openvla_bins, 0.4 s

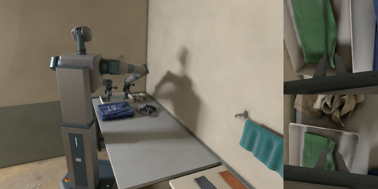R -193 52 2263, -14 77 62, 34 63 -70, 24. L -396 76 2189, -14 77 62, 34 63 -70, 24. Base. Camera 900, 2 -93 -36

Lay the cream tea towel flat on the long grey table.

133 121 112 100 132 118 55 132 121 113 99 132 118 54 128 128 128
